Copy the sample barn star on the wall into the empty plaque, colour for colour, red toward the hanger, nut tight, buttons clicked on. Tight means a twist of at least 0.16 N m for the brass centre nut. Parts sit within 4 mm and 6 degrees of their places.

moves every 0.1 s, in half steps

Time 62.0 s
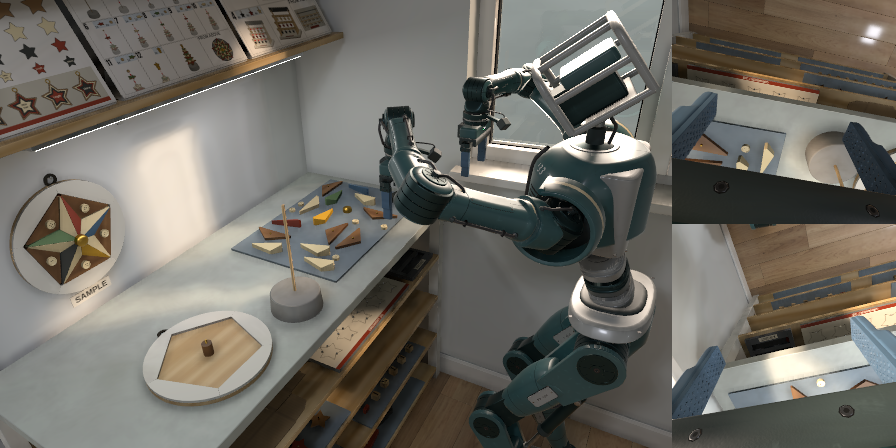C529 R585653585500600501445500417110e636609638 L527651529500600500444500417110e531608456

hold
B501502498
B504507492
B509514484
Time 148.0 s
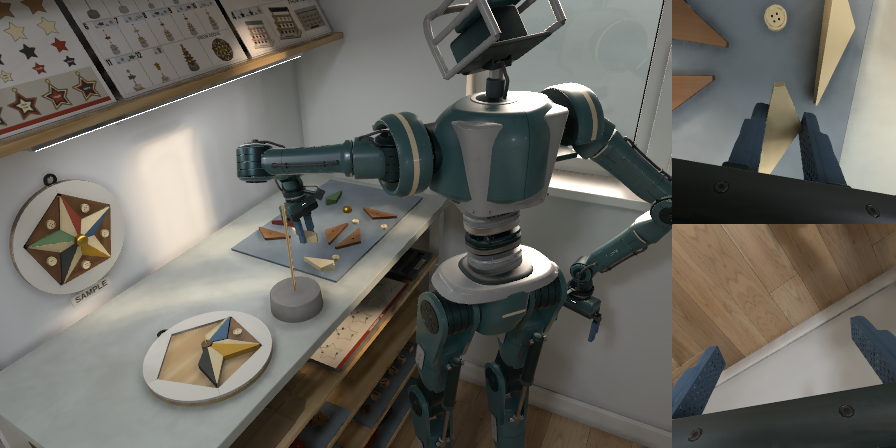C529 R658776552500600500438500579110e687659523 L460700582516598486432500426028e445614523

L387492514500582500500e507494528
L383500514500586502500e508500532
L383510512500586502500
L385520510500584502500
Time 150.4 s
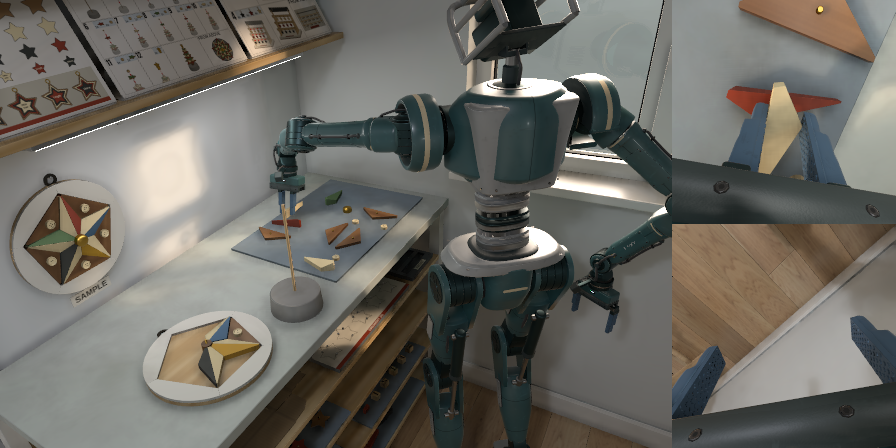C529 R677776561500600500452500588110e700659528 L443703634491598481410500544028e468618580

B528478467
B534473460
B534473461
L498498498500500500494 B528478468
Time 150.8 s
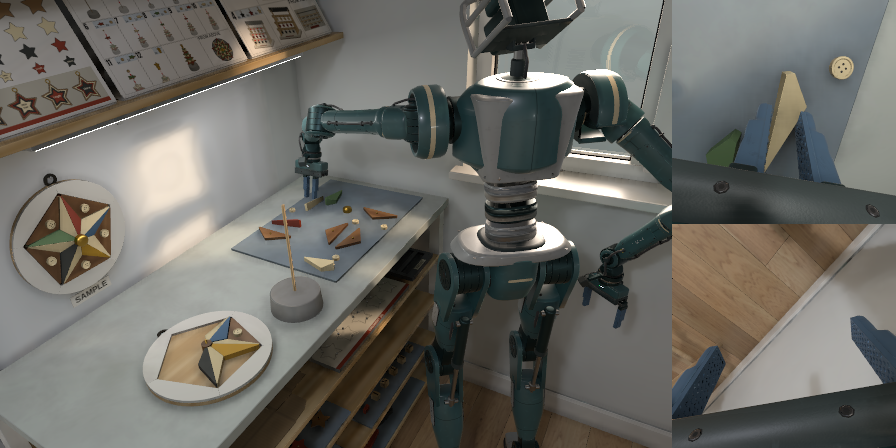C529 R687776567499600500462500592110e707659531 L463703665489598482415500553022e482618608

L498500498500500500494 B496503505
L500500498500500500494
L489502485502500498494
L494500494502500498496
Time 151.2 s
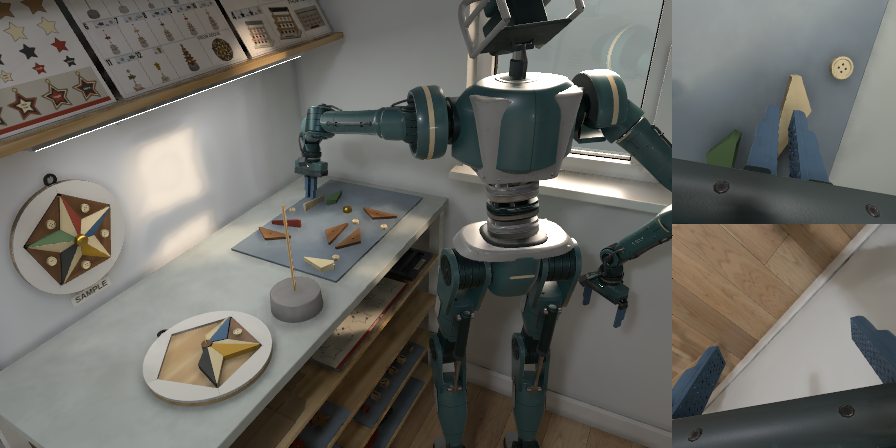C529 R685776565500600501461500592110e706659531 L459703660490598482415500552010e480618605

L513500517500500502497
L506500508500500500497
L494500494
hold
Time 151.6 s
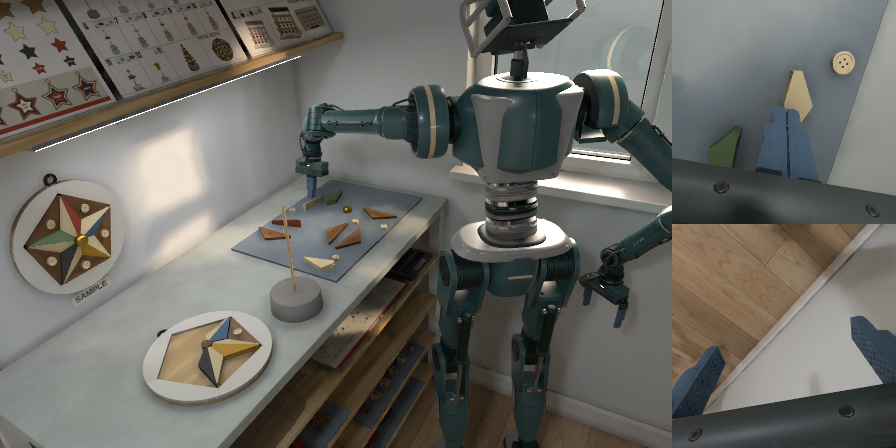C529 R686776566500600500461500592110e706659530 L461703662490598482415501553000e481619606

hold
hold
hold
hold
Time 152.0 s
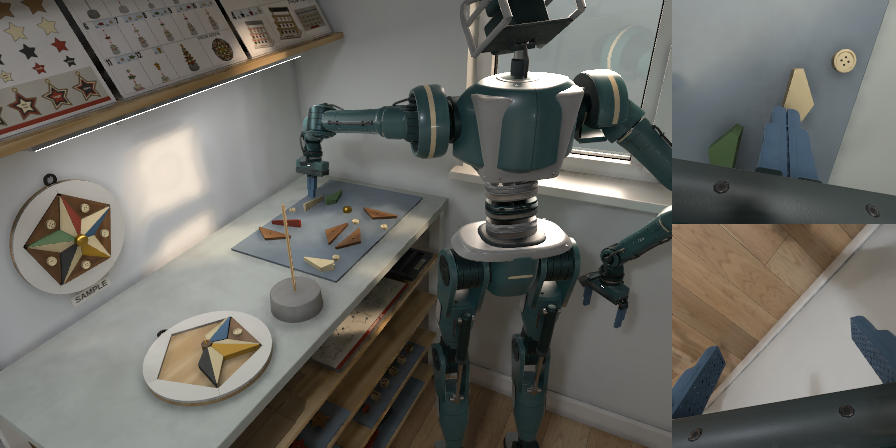C529 R686776567500600500461500592110e706659531 L461703662489598482415501553000e481619606

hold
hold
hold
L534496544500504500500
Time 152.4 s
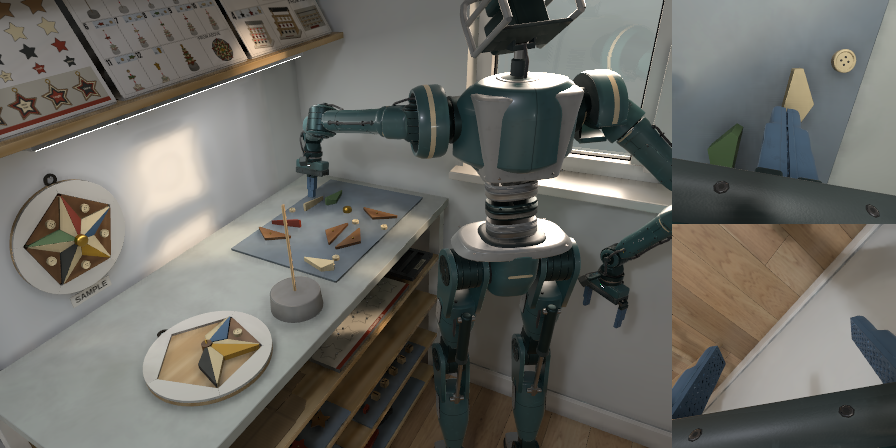C529 R686776567500600500461500592110e706659531 L461703662489598482415501553000e481619606

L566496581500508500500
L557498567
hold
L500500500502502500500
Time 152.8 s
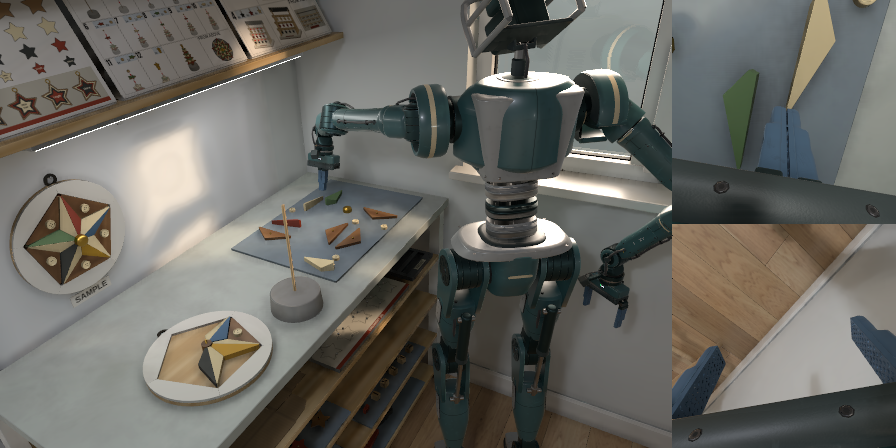C529 R686776567499600500461500592110e706659531 L471703674489598482417501556000e489621616

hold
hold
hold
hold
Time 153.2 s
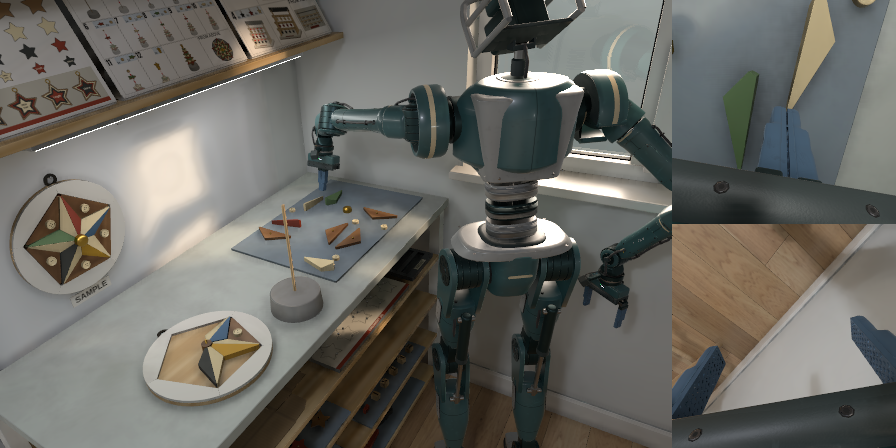C529 R686776567500600500461500592110e706659531 L471703674488598483417500556000e489621615

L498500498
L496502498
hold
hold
